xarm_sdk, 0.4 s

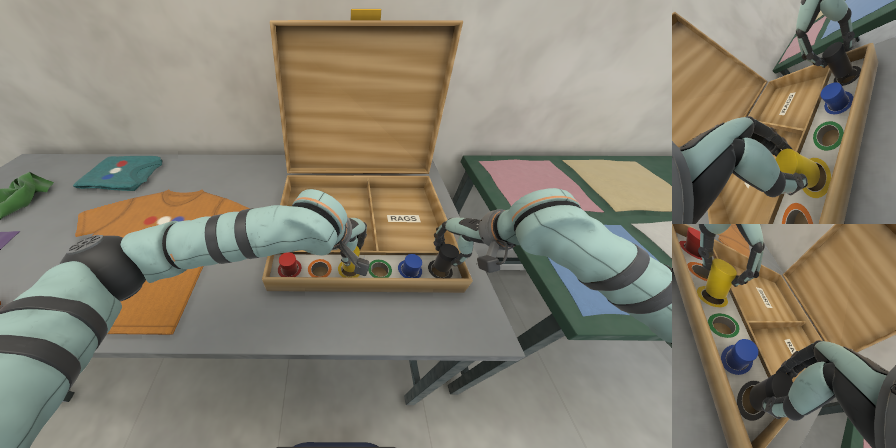R 499 -232 87, 0 1 -100, 91 42 0, 31, tips 13 16 104, 17 59 106, 4 60 105. L 500 -35 87, 2 -2 -100, -86 51 -3, 30, tips 14 -15 104, 17 -57 105, 3 -57 105. Base. Head 0 35. Camera 184 -1 506, 69 0 -73, 0 -100 0
right.set_servo_cartesian([499.3, -232.4, 87.2, -180.0, -0.3, 114.7])
right.set_gripper_position(322)
right.move_thumb(12.7, 16.2, 104.5)
right.move_index(17.2, 58.8, 105.5)
right.move_middle(3.8, 59.9, 104.9)
left.set_servo_cartesian([500.4, -35.3, 87.2, -178.2, -0.6, -120.5])
left.set_gripper_position(313)
left.move_thumb(14.2, -14.9, 104.5)
left.move_index(17.2, -56.9, 105.1)
left.move_middle(3.1, -57.5, 104.9)
base.move(0.0, 0.0, 0.0)
head.move(0.0, 35.1)

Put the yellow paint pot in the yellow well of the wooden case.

right.set_servo_cartesian([498.4, -232.2, 79.7, -179.9, -0.2, 114.7])
right.set_gripper_position(163)
right.move_thumb(13.6, 32.2, 101.4)
right.move_index(17.1, 48.4, 102.5)
right.move_middle(4.1, 54.7, 103.2)
left.set_servo_cartesian([499.8, -35.1, 79.2, -178.2, -0.6, -120.6])
left.set_gripper_position(156)
left.move_thumb(14.2, -36.9, 99.5)
left.move_index(16.7, -44.9, 101.4)
left.move_middle(3.7, -48.1, 101.4)
base.move(0.0, -0.1, 0.0)
head.move(0.2, 35.1)
